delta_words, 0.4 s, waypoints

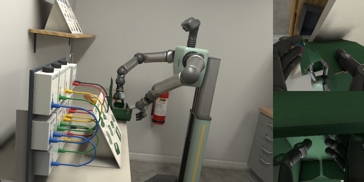R -69 571 1842, 6 93 -37, 99 0 17, 24, tips 0 -22 145, 23 20 147, 0 19 146, -23 20 147. L 43 525 1639, -48 78 40, -86 -34 -38, 66, tips 0 42 145, 23 -40 147, 0 -41 147, -23 -41 147. Base. Camera 1451, 3 21 98, 99 -13 0

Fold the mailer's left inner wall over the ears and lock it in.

R right 2 down 8 away 1 tipaway 0 open 1t500499500i500508504m500501500r500500500 L left 21 away 51 tipnear 14 ccw 6 tipright 1 open 1t500501500i500500500m500500500r500500500 B500500500
